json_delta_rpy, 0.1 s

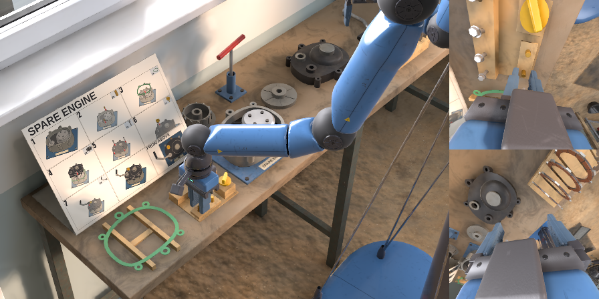R 442 -354 186, 0 0 -100, -74 -68 0, 94. L 435 416 36, 0 0 -100, -100 9 0, 24. Base. Camera -382 1313 1402, 46 -56 -70, -78 -63 0

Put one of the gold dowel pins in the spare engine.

{"left": {"position": {"x": -0.3, "y": -0.2, "z": -0.5}}}
